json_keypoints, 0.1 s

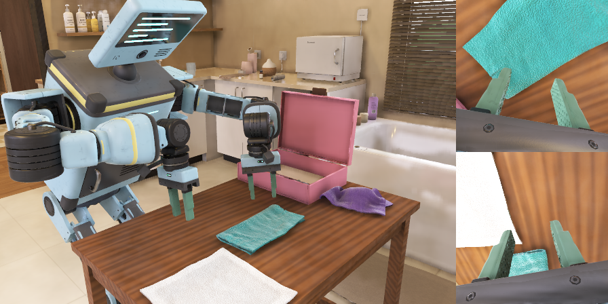R 463 -117 838, 13 -3 -99, -98 16 -14, 46. L 539 145 812, 10 -1 -99, -80 -60 -8, 52. Base. Camera 1095 -743 1287, -58 75 -31, 80 60 -3
{"right": {"points": [447.1, -113.1, 957.1, 495.4, -122.7, 842.8, 431.0, -111.9, 833.7]}, "left": {"points": [526.5, 145.6, 931.2, 510.5, 123.3, 809.0, 567.6, 166.1, 814.7]}, "base": [0.0, 0.0, 0.000]}

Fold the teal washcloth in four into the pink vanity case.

{"right": {"points": [447.1, -113.3, 957.0, 495.4, -122.8, 842.7, 431.1, -112.0, 833.6]}, "left": {"points": [536.6, 135.4, 925.4, 520.7, 108.2, 803.8, 572.6, 161.6, 807.9]}, "base": [0.0, 0.1, 0.000]}
